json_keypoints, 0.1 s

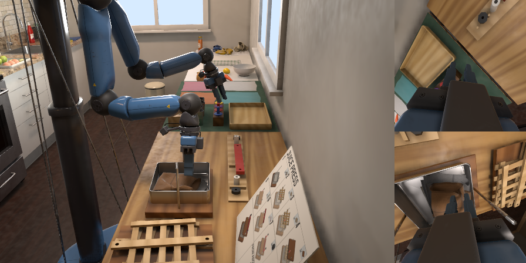R 333 -402 123, -8 -25 -97, -20 -95 26, 20. L 568 193 171, 33 -6 -94, -89 -35 -29, 23. Base. Camera 232 -1426 709, 12 91 -40, 99 -14 -3
{"right": {"points": [342.9, -372.7, 239.1, 337.4, -383.5, 118.1, 329.6, -421.0, 128.3]}, "left": {"points": [527.6, 200.4, 284.2, 548.7, 185.8, 165.0, 586.8, 200.9, 177.6]}, "base": [0.0, 0.0, 0.000]}

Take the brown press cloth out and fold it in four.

{"right": {"points": [344.1, -370.9, 247.3, 339.0, -378.7, 125.8, 330.6, -419.2, 136.2]}, "left": {"points": [527.5, 200.3, 284.5, 548.6, 185.7, 165.3, 586.7, 200.9, 177.9]}, "base": [-0.1, 0.1, 0.000]}
